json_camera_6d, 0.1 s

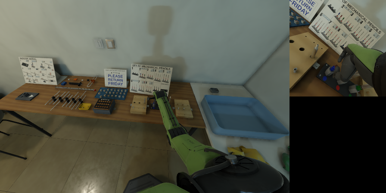R 91 38 882, 0 64 77, 0 -77 64, 8, tips 17 30 106, 18 64 108, 7 44 74, -10 40 66. Base. Head -17 45. Camera 737, 0 -70 -71
{"arm": {"position": [0.091, 0.038, 0.882], "rotation": [-1.000, 0.000, -0.001, -0.001, -0.771, 0.637], "gripper": 0.008, "thumb": [0.017, 0.030, 0.106], "index": [0.018, 0.064, 0.108], "middle": [0.007, 0.044, 0.074], "ring": [-0.010, 0.040, 0.066]}, "base": [0.000, 0.000, 0.000], "head": [-0.293, 0.791]}

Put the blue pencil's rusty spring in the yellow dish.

{"arm": {"position": [0.092, 0.044, 0.888], "rotation": [-1.000, -0.001, -0.003, -0.001, -0.771, 0.636], "gripper": 0.009, "thumb": [0.017, 0.031, 0.106], "index": [0.018, 0.064, 0.108], "middle": [0.007, 0.044, 0.073], "ring": [-0.010, 0.040, 0.066]}, "base": [0.000, 0.000, 0.000], "head": [-0.293, 0.791]}
